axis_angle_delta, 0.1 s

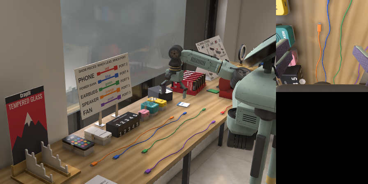R 695 -221 144, 0 0 -100, -100 -2 0, 120. Base. Camera -202 1342 830, 55 -76 -35, -80 -59 1

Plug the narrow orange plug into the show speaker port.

position: 0.3 0.1 -2.5; rotation: 0.00 0.00 -1.00 0.5; gripper: 8.0
